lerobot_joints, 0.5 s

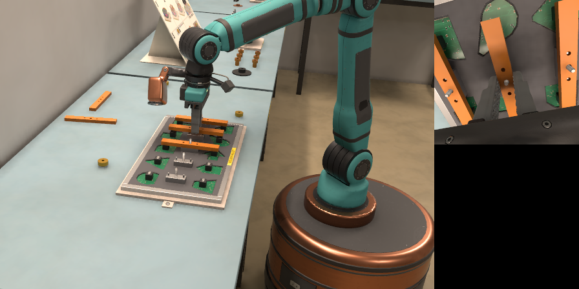R joints -37 5 100 0 75 42, 572 388 54, 0 0 -100, 9 100 0, 19. Camera 462 1683 647, 4 -90 -44, -100 -7 6
{"j1.pos": -37.3, "j2.pos": 5.2, "j3.pos": 99.8, "j4.pos": -0.1, "j5.pos": 75.1, "j6.pos": 42.5, "grip.pos": 17}

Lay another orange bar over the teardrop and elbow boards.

{"j1.pos": -37.3, "j2.pos": 5.3, "j3.pos": 100.4, "j4.pos": -0.2, "j5.pos": 74.4, "j6.pos": 42.6, "grip.pos": 33}
